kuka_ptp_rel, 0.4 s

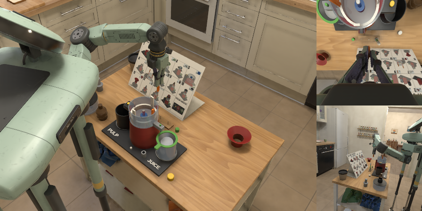R joints -17 107 68 110 66 104 -71, 538 -280 270, 0 -1 -100, 47 88 0, 4. Torso joints 618. Base. Camera -441 -549 1100, 69 19 -70, 26 -97 -1

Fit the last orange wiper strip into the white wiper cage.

PTP_REL {A1 -7.22, A2 1.39, A3 -8.77, A4 11.07, A5 -8.64, A6 0.63, A7 -7.30}
GRIP(0.0)
